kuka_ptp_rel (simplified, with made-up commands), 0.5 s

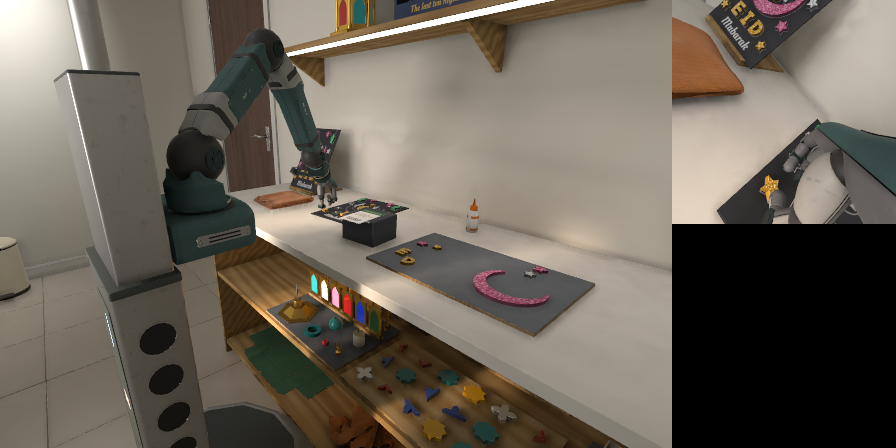R joints -21 41 109 -7 4, 592 226 17, -1 4 -100, 95 31 0, 15, tips 17 25 107, 17 68 108, 7 44 74. Torso joints 615. Base. Camera -206 -765 379, 61 72 -32, 76 -65 -2

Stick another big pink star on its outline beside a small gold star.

PTP_REL {A1 12.33, A2 -1.41, A3 -3.31, A4 4.77, A5 2.50}
GRIP(17.0)
SET_thumb({thumb_x 0.4, thumb_y 0.1, thumb_z -1.3})
SET_middle({middle_x 0.0, middle_y 0.3, middle_z 1.3})
